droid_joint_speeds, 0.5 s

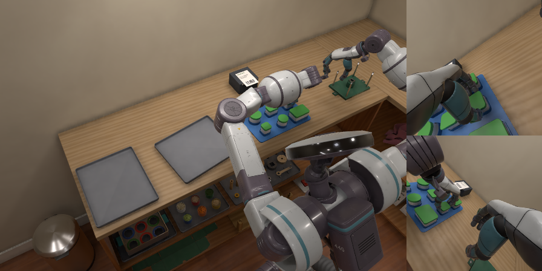R joints 145 96 -84 106 99 -78 -5, 589 -590 191, 0 0 -100, 96 29 0, 53, tips 21 21 153, 34 95 155, 9 95 154. L joints 137 -12 -93 81 64 -87 91, 676 -399 67, -1 0 -100, -100 7 1, 46, tips 21 -22 153, 34 -89 155, 9 -89 155. Torso joints 281. Base. Camera -148 640 1248, 55 -35 -76, -55 -84 -1

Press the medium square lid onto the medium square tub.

[0.00, 0.00, 0.01, 0.00, 0.00, -0.01, 0.00, 0.55, 0.000, 0.000, 0.000, 0.000, 0.000, 0.000, 0.000, 0.000, 0.000, -0.04, 0.00, 0.02, 0.00, -0.04, -0.03, 0.00, 0.73, 0.000, 0.000, 0.000, 0.000, 0.000, 0.000, 0.000, 0.000, 0.000, -0.004, 0.000, 0.000, 0.000]
